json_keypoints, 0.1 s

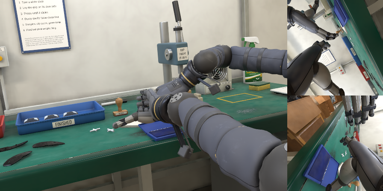R 517 23 811, 38 -33 -87, 70 72 3, 96, tips 15 -36 106, 21 130 107, 4 130 108, -13 130 104, -30 123 86. L 552 222 871, 98 7 -17, -7 100 0, 96, tips 15 36 106, 21 -129 107, 4 -131 108, -13 -131 104, -30 -123 86. Camera 174 891 1076, 42 -89 -20, -91 -41 -9
{"right": {"points": [471.8, 62.5, 915.2, 476.3, -18.4, 809.4, 557.3, 64.5, 813.0], "thumb": [15.1, -36.4, 106.1], "index": [21.0, 129.9, 106.8], "middle": [3.8, 130.1, 108.4], "ring": [-12.7, 130.4, 104.3], "little": [-30.3, 122.9, 86.1]}, "left": {"points": [434.5, 213.6, 891.3, 548.5, 279.4, 870.8, 556.4, 163.7, 871.2], "thumb": [15.2, 36.3, 106.3], "index": [21.0, -129.5, 106.9], "middle": [3.9, -130.5, 108.4], "ring": [-12.7, -130.9, 104.3], "little": [-30.3, -122.9, 86.0]}}

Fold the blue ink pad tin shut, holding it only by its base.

{"right": {"points": [471.8, 62.5, 913.7, 476.2, -18.4, 807.9, 557.2, 64.5, 811.4], "thumb": [14.6, -35.8, 107.0], "index": [20.9, 130.8, 106.9], "middle": [3.8, 130.3, 108.3], "ring": [-12.6, 130.4, 104.3], "little": [-31.0, 124.8, 83.5]}, "left": {"points": [434.6, 213.5, 890.5, 548.7, 279.3, 869.9, 556.5, 163.6, 870.4], "thumb": [14.6, 36.9, 106.1], "index": [20.9, -129.9, 107.5], "middle": [3.9, -130.7, 108.3], "ring": [-12.6, -131.2, 104.2], "little": [-30.9, -124.8, 83.4]}}
